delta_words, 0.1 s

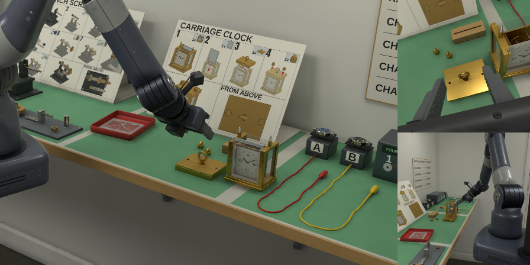R 33 574 1444, 41 63 66, 85 0 -53, 56. Camera 697, 2 37 93, 100 -6 0

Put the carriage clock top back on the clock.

R left 8 down 24 away 2 tipnear 1 ccw 1 close 7
